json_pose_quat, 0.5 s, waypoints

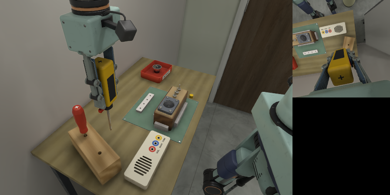R 503 57 262, -1 0 -100, 19 98 0, 41. Camera 345 359 525, 15 -76 -64, -98 -21 2
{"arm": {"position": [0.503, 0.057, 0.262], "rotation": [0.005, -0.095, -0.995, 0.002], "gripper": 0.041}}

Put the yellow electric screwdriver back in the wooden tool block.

{"arm": {"position": [0.526, 0.101, 0.230], "rotation": [0.003, -0.267, -0.964, 0.000], "gripper": 0.028}}
